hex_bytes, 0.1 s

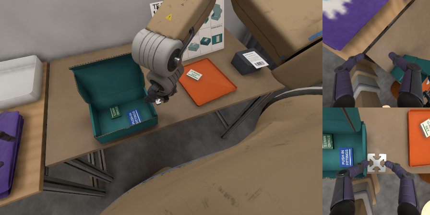R -2 465 340, -5 92 39, 94 -9 33, 38, tips 0 -26 145, 0 28 146. L -459 443 127, -5 91 41, 34 -38 86, 60, tips 0 39 146, 0 -38 146. Base. Head -34 57. Camera 590, 0 84 54, 100 0 0

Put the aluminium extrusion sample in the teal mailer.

7FE6C77F38588407FFD098008008008008008007FB8007FC800800800863800800800800800800800800800800800
